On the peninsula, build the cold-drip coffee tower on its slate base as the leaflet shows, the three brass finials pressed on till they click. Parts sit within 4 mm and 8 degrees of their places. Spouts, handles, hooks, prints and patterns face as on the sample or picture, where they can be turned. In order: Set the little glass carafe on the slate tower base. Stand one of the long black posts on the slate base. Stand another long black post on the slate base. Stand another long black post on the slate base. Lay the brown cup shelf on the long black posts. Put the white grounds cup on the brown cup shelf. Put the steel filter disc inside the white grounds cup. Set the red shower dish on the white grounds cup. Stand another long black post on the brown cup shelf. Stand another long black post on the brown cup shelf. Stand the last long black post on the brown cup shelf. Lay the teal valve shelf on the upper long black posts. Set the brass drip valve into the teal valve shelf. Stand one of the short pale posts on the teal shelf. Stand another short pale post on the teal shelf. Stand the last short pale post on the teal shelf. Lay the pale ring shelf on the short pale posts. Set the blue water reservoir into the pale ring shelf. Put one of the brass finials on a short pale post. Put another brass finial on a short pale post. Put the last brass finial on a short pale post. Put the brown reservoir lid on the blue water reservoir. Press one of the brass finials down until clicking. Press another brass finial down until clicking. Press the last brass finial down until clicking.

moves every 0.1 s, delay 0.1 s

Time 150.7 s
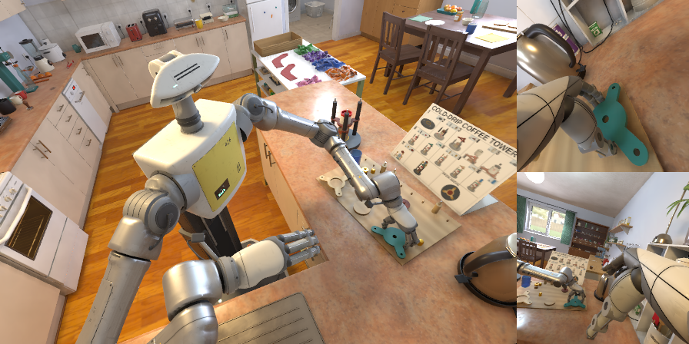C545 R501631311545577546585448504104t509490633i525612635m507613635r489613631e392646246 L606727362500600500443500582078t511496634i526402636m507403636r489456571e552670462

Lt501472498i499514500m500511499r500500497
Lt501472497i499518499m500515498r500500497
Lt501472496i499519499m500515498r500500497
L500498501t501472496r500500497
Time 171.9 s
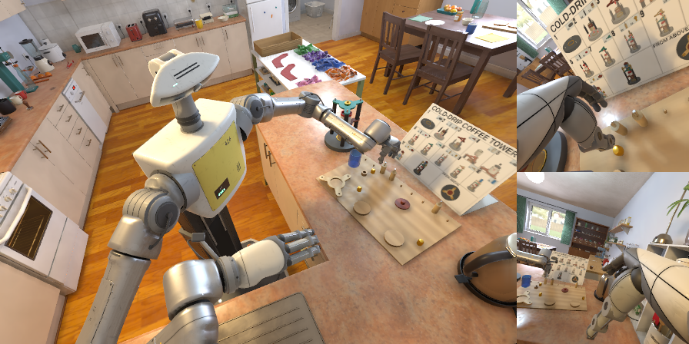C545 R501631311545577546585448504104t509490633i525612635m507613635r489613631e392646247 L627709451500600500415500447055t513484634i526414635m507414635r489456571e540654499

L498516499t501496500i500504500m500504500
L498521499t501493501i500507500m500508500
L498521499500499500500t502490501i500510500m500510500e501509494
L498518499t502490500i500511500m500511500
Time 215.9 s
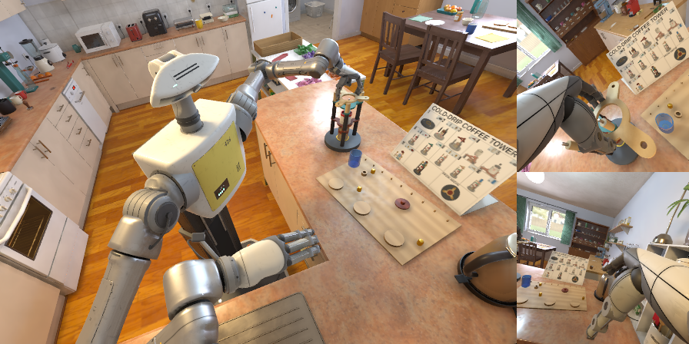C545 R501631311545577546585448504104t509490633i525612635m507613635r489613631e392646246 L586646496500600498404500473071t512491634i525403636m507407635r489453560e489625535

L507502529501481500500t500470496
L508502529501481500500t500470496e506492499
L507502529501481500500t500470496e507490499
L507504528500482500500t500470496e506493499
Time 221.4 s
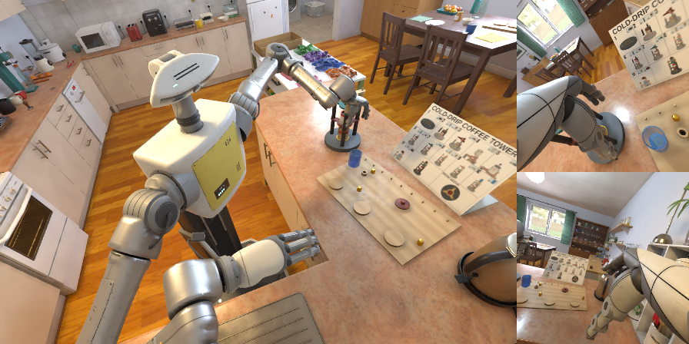C545 R501631311545577545585448504104t509490633i525612635m507613635r489613631e392646246 L596676481500600501415500447092t510503634i526395636m507395635r489456571e510608529

L499536482e524491487
L499529486499503499500e511525499
L499527486e505545504
L499529487499503500500
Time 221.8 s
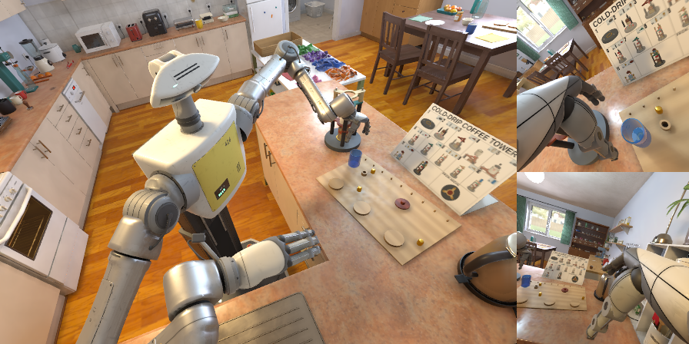C545 R501631311545577546585448504104t509490633i525612635m507613635r489613631e392646246 L596691473500600500413500451092t510503634i526395636m507395635r489456571e519606524

L500530486
L500525487500502500500
L499517490
L498509495
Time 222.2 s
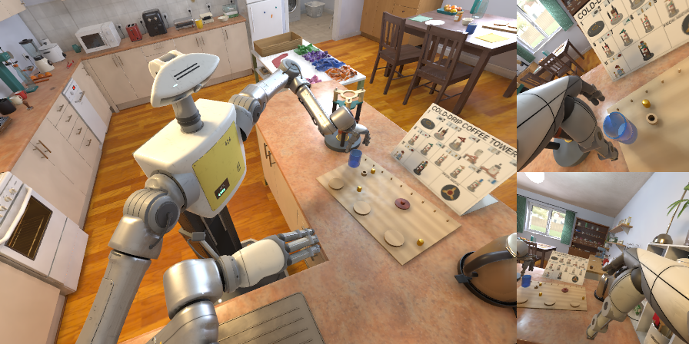C545 R501631311545577545585448504104t509490633i525612635m507613635r489613631e392646246 L597703467500600500411500454092t510503634i526395636m507395635r489456571e521627523

L498503499
hold
hold
L499504500t500501500m499501500
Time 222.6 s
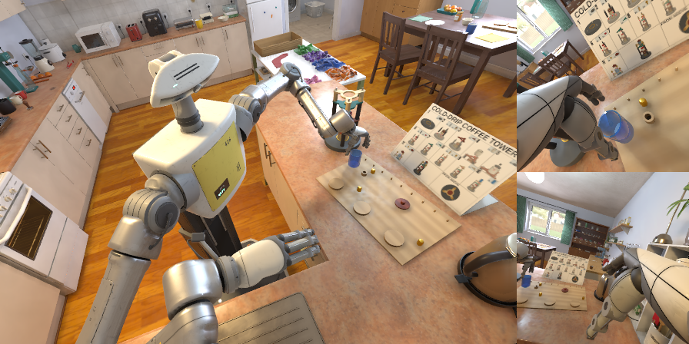C545 R501631311545577545585448504104t509490633i525612635m507613635r489613631e392646246 L596704466500600500411500454092t510503634i526395636m507395635r489456571e521629523

L499510500t500498500i500504500m499504500
L499513500t501494500i500507500m500508500
L498512500t502491500i500510500m500510500
L498511501t502491500i500510500m500511500
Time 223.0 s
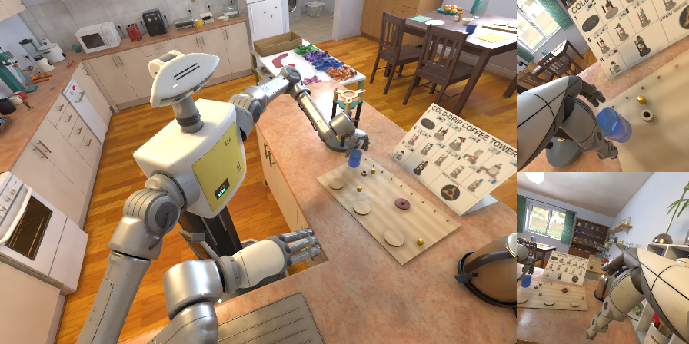C545 R501631311545577546585448504104t509490633i525612635m507613635r489613631e392646246 L596708466500600500411500454082t510499634i526400636m507401635r489456571e521632523

L499510501t501491500i500510500m500511500
L499507500t502491500i500511500m500511500
L499504500t502491500i500511500m500511500
Lt501491500i500505500m500505500
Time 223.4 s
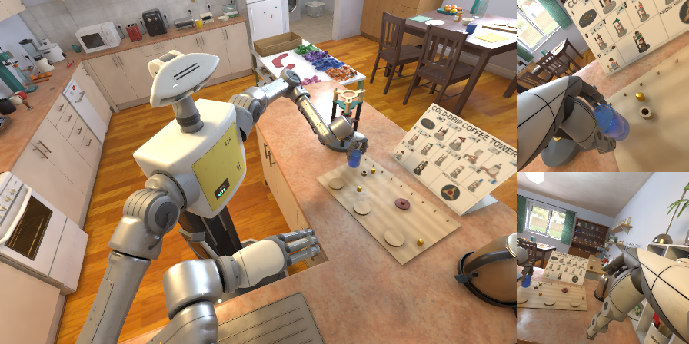C545 R501631311545577545585448504104t509490633i525612635m507613635r489613631e392646246 L596712466500600500411500454058t512488634i526414636m507414636r489456571e520636522

Lt501492500i500504500m500504500
Lt500491499i499505499m500505499r500500499
Lt501481497i499512498m500512497r500500497
Lt502471493i498517496m500516494
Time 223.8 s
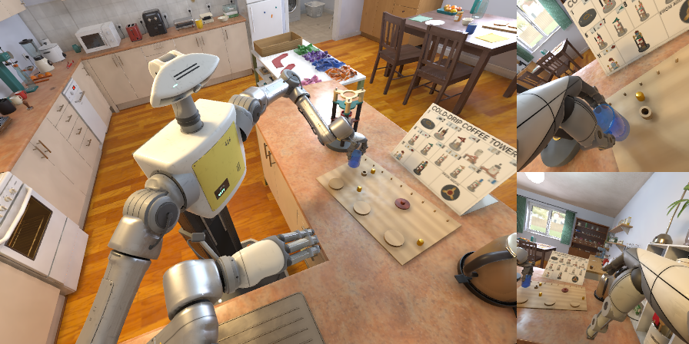C545 R501631311545577546585448504104t509490633i525612635m507613635r489613631e392646246 L596712466500600500411500454051t513484634i526418636m507417636r489456571e520636522

Lt502471493m499515495r500500497
L499498500t502468492i498518496m499518495r500500497
L499493500t502468492r500500497
L499485501t502468492r500500497
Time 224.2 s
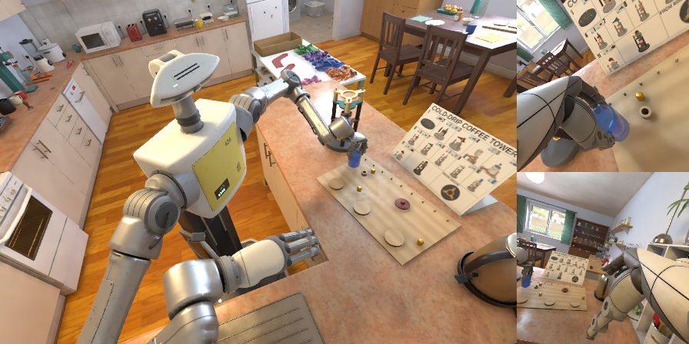C545 R501631311545577546585448504104t509490633i525612635m507613635r489613631e392646246 L596712466500600500411500454048t513484634i526419635m506419635r489456567e520636522

L498475503t502467492r500499497
L498466507t502467492r500499497e501462505
L498457512500499500500t502468493m500516495r500499497
L499451515t502470493i499516497
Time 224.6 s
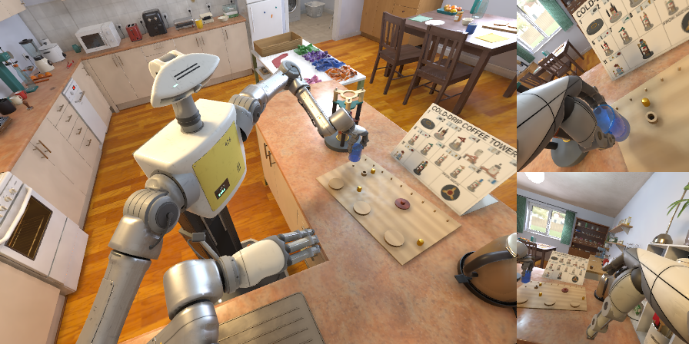C545 R501631311545577546585448504104t509490633i525612635m507613635r489613631e392646246 L596701469500600500411500454048t513484634i526419635m506420635r489455563e520627524

L499454515500499501500t502471494i499515498m500515496r500499498e497431496
L499461512t501473494i498514497m500514496e492452498
L499463510t501475495i498513497m500513496r500498499e484493507
L498457514500499500500t501478496i498511498m500512497e476521516
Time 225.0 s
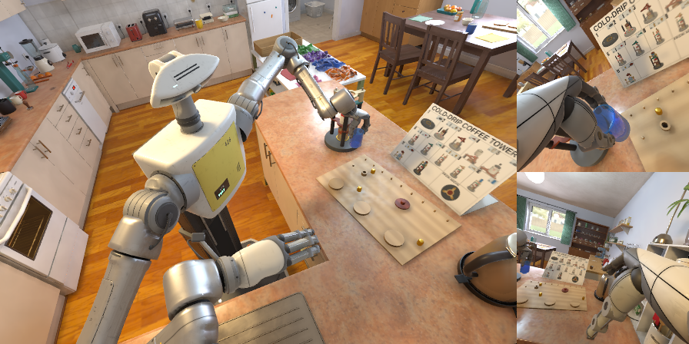C545 R501631311545577546585448504104t509490633i525612635m507613635r489613631e393646246 L596683474499600500412499453049t513484634i526420636m507419635r489454561e518601524

L499450519t501479496m499511497e477523514
L498447521500498500500t501475496i499512498m499513497e481515510
L499446520t501471494i499514497m499514496
L499445518501498500500t502468493i498516497m500516495
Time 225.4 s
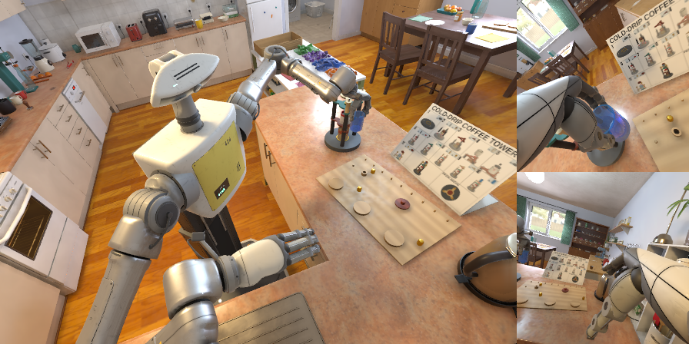C545 R501631311545577545585448504104t509490633i525612635m507613635r489613631e392646246 L596663482499600499413499451049t513484634i526420635m506420636r489453560e508610530

L500445518t502467492
L499447519500498500500t502467493
L499448521t502468493e503495498
L499454522501498500500t502469493e502492499
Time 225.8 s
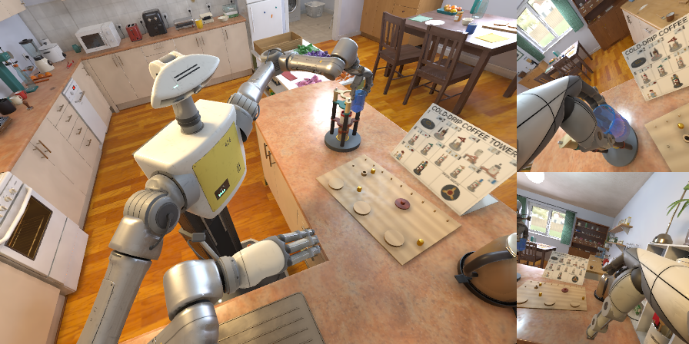C545 R501631311545577546585448504104t509490633i525612635m507613635r489613631e393646246 L596641489499600498414499449048t513484634i526420636m507420635r489453560e505613531

L499464524501498500500t501472494i499514497m500514496
L499479529500498500500t501475495i499513497m500513496
L499492535500497501500t501476496i499512498m499512497
L498503542500497501500t501478496i498511498m499511497
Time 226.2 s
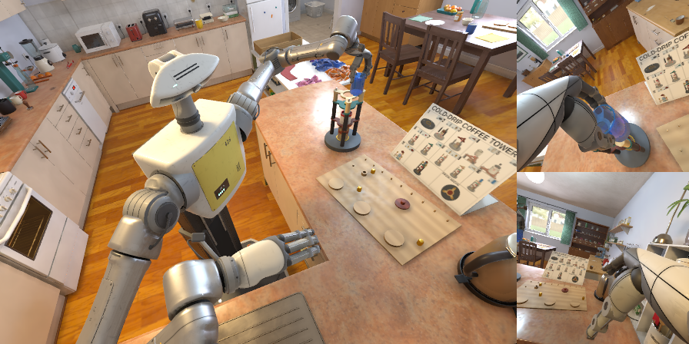C545 R501631311545577546585448504104t509490633i525612635m507613635r489613631e392646246 L596629501499600498415498447049t513484634i526420635m507420636r489453560e505612531

L498511546500497500500t501478496
L498518540500497500500t501478497
L498521530501498500500t501473495i499513497m500513496e486510504
L498519516t502469493i499515497m500515495
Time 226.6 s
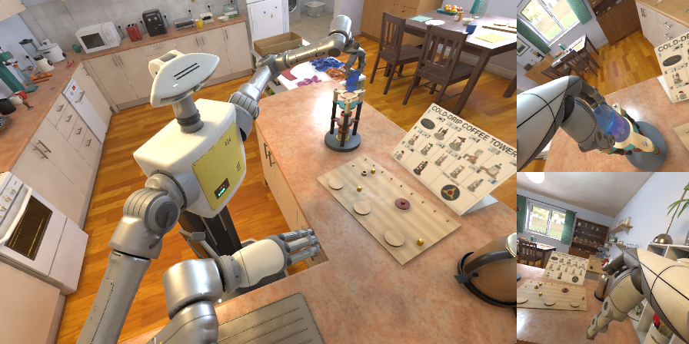C545 R501631311545577545585448504104t509490633i525612635m507613635r489613631e392646246 L596634518498600497418497443049t513485634i526420636m507420636r489453560e500619533

L498514506t502467493i498516497m500516495
L498507500t502466492
L499501499t502467492
Lt502469493m499515495
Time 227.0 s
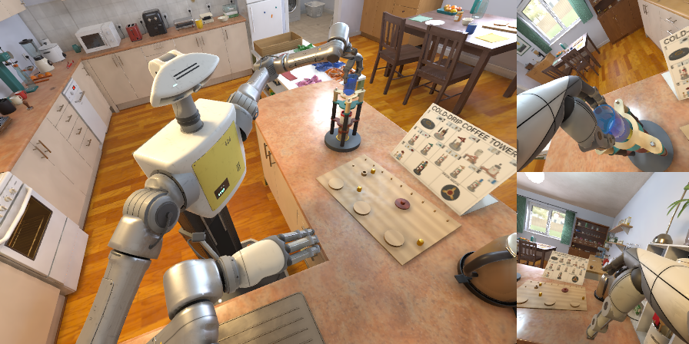C545 R501631311545577546585448504104t509490633i525612635m507613635r489613631e392646246 L596640521498600498418497443048t513484634i526420636m507420635r489453560e497621534

Lt501471494i498514497m499514496
Lt501473495i499513497
Lt501476495i499512497m500512496
L498498499t500478496i499511498m500511497
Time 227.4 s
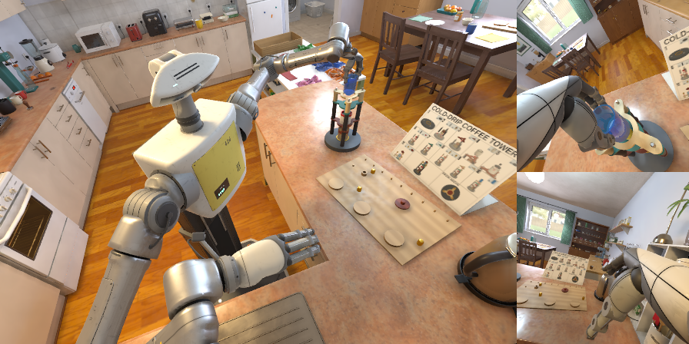C545 R501631311545577545585448504104t509490633i525612635m507613635r489613631e392646246 L596640521498600498418498443049t513484634i526420636m506420635r489453560e497621534

L497498498t500478496
Lt501472495i498513498m500513496
Lt501469493i498515497m500515495
Lt502468493
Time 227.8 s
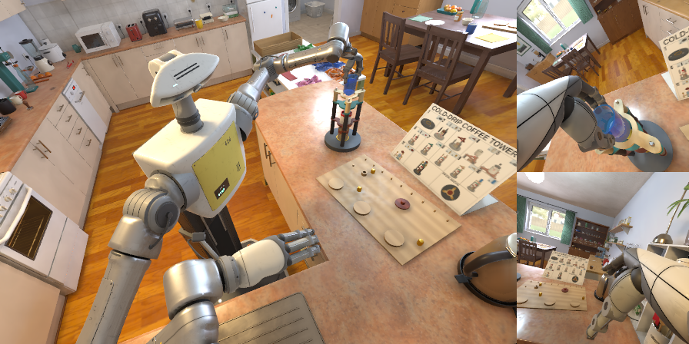C545 R501631311545577545585448504104t509490633i525612635m507613635r489613631e392646246 L596640521498600498418498443049t513484634i526420636m507420635r489453560e497622534

Lt501469493
L499500500t501471494
L499501500499500499500t501471494i498514497m499514496
L499503500t501472495
L499504500500500499500t501473495i498513497m499513496
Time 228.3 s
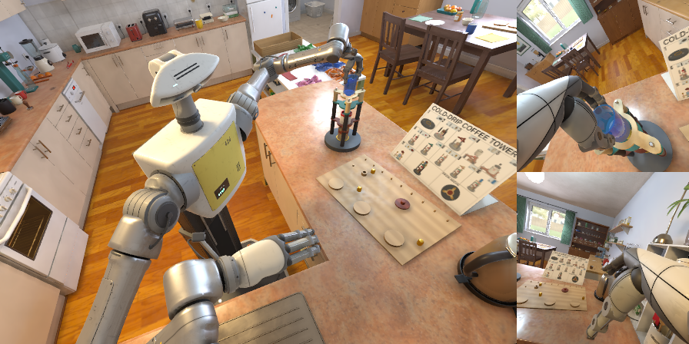C545 R501631311545577545585448504104t509490633i525612635m507613635r489613631e392646246 L596640521499600498418498443049t513484634i526420636m507420635r489453560e497622534

L498505500t501473495
L498505500t501474495
L498507500t501471494m500514496
L498510500t501469493i499514497
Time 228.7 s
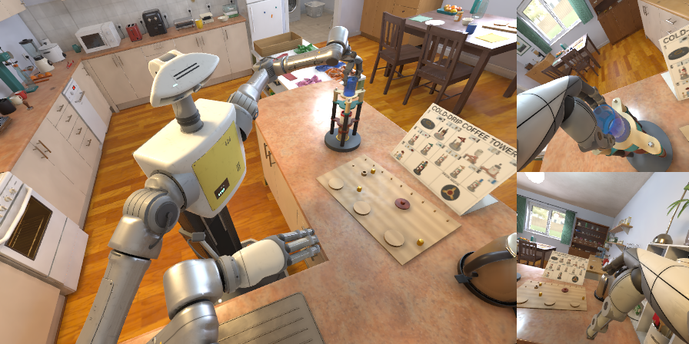C545 R501631311545577545585448504104t509490633i525612635m507613635r489613631e392646246 L596643521499600498418498443049t513485634i526420635m506420635r489453560e496623534

L499513499t501468493i499515497m500515495
L499514499t501468493
L498512500t501469493
L498510500t501470494i498514497
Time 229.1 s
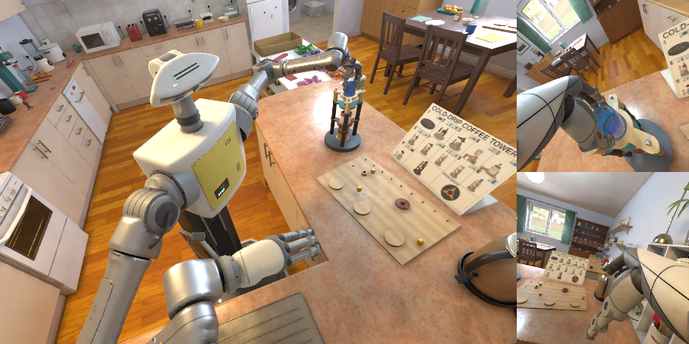C545 R501631311545577545585448504104t509490633i525612635m507613635r489613631e392646246 L596649521499600498418498443048t513484634i526420635m507420635r489453560e495625534

L498508499t501471494m500514496
L498507500t501472494
L499506500t501472494i498513497
Lt501471494
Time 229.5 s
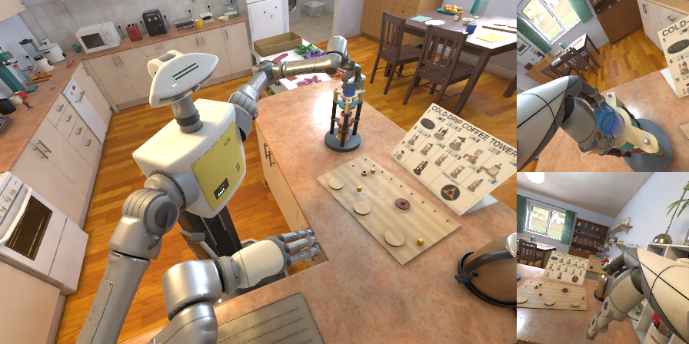C545 R501631311545577546585448504104t509490633i525612635m507613635r489613631e392646246 L596651521500600498418499443048t513485634i526420635m507420635r489453560e494627534

Lt501468493i498514497m499515496
Lt502467492i498515497m499515495
Lt502466492m499516495
L498503501t500483498i499508499m500508498
L498500501t500501500i500501500m501500500
L498499501i500499500
Lt500501500m500499500
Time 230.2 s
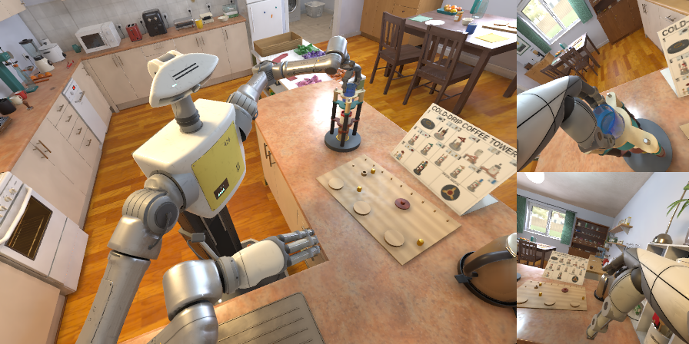C545 R501631311545577546585448504104t509490633i525612635m507613635r489613631e393646246 L596651521499600498418498443050t513485634i526420635m507419635r489453560e494627534

L498499500i500499500
Lt500501500i500499500m500499500
Lt499503500i500495500m500495500
L499497500t499506500i500490500m500489500r500502505
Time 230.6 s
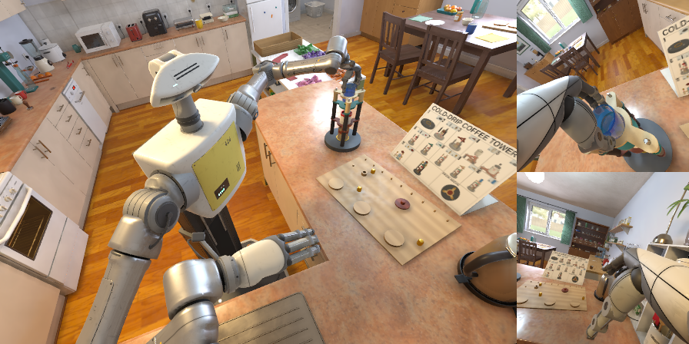C545 R501631311545577545585448504104t509490633i525612635m507613635r489613631e392646246 L596651521499600498418498443054t512488634i526418635m507418635r489453560e494627534

L499494500t499504500
L499489500t500501500m500495500r500501506
L498484499r500501506
L498481499t500498500r500501505e503491500
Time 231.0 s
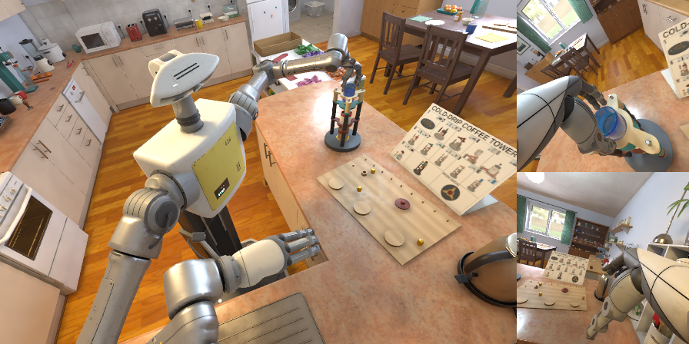C545 R501631311545577545585448504104t509490633i525612635m507613635r489613631e392646246 L596648521499600498418498443068t512492634i526408635m507408635r489455566e494626534

L498481500r500501504e503490500
L498484500r500501502
L499489499
L499494500
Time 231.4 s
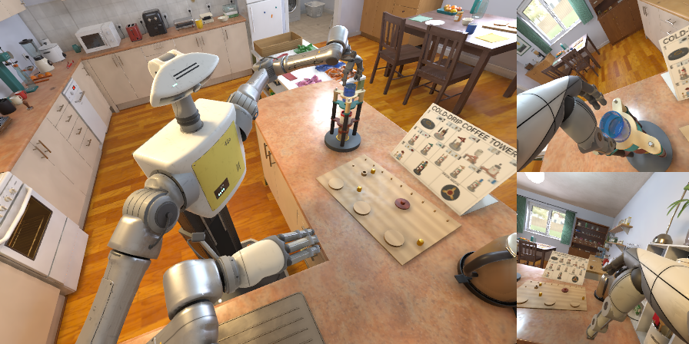C545 R501631311545577545585448504104t509490633i525612635m507613635r489613631e392646246 L596642521499600498418498443066t512490634i526408635m507408635r489456571e496623534

hold
L498499500
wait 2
L498495494t500498500i499502500m500502500
L498492487t501495500i499505500m500505500
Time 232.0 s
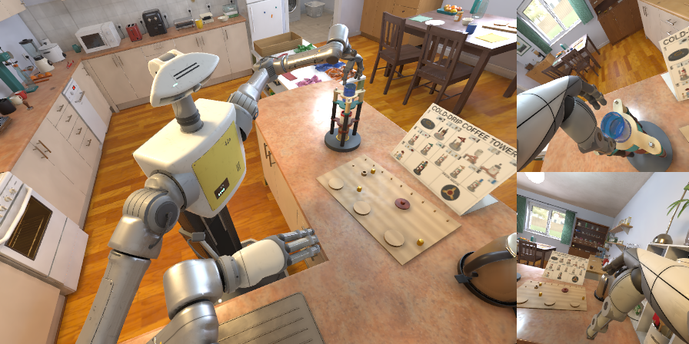C545 R501631311545577545585448504104t509490633i525612635m507613635r489613631e392646246 L596641521499600498418498443066t512490634i526408635m507408635r489457571e496623534

L498490476500502500500
L497493466500503500500t501495500i500505500m500505500
L496502461500504500500t501496500i500505500m500505500
L496513460500504500500t501496500e506495498
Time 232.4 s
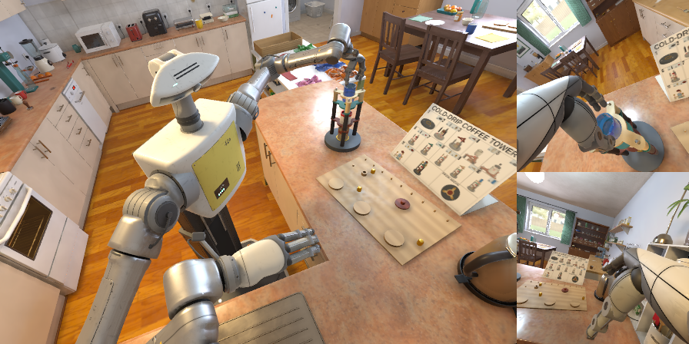C545 R501631311545577545585448504104t509490633i525612635m507613635r489613631e392646246 L596638512499600498417498445056t513485634i525413635m507413635r489457571e499620533

L497525460500505499500t500499500i500501500m500501500e504495499
L497534460500505499500t500492499i500504499m499504499r500500499
L496540460499505500500t500499500i500501500m500501500r500499500
L497539459499505500500t500495500i500503500m500503500r500499500
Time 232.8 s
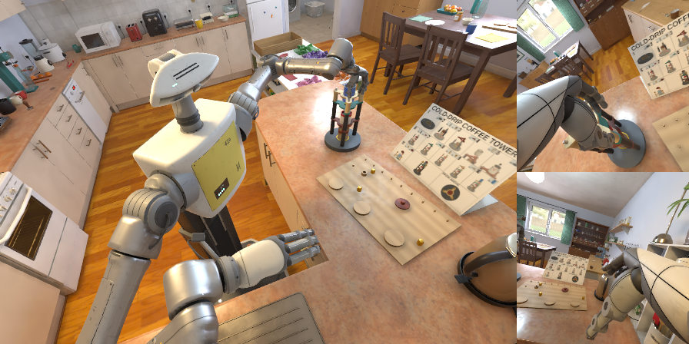C545 R501631311545577546585448504104t509490633i525612635m507613635r489613631e392646246 L595648495500600499413500450048t513481634i525417635m507417635r489457571e501619533

L497541459499505500500t500502501i500499501m500499501r500500501
L497541459500505500500e521483491
L497540458499505500500e524476490
L496539460499504499500t500501500e529467485
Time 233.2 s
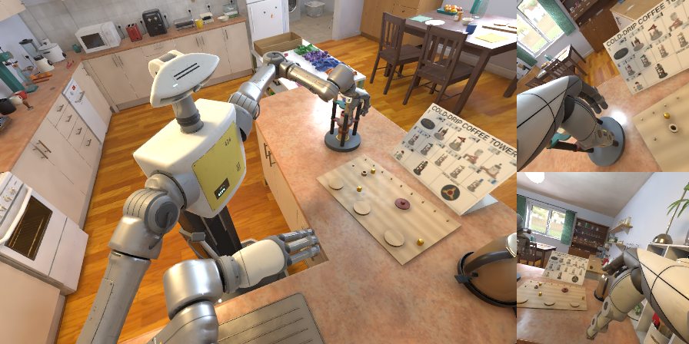C545 R501631311545577545585448504104t509490633i525612635m507613635r489613631e392646246 L594666477499600500410499457046t514480634i525418636m507418636r489456572e507615530

L496532467499504499500e530461480
L498523477e524475484
L498519482499502500500e517513492
L498519481499502500500e511546501
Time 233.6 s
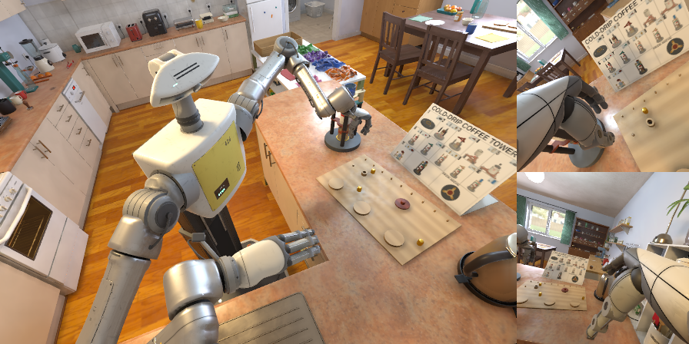C545 R501631311545577545585448504104t509490633i525612635m507613635r489613631e392646246 L593680463500600500408500461047t513481634i525418636m507418636r489456572e519601523

Re500500500 L498527474500503500500e513569496
L498536466500504500500
L498541460500505500500
L497541458500505500500
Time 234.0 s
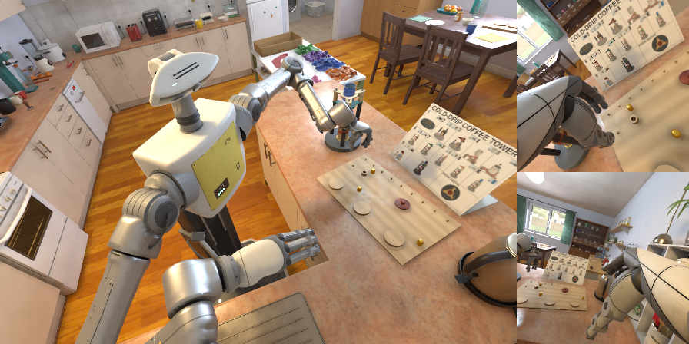C545 R501631311545577545585448504104t509490633i525612635m507613635r489613631e392646246 L593691453500600500406500465047t513481634i525418636m507418636r489456572e525626521

L496541460500505499500
L496540462500504499500
L496537467500503500500
L497531474499503500500
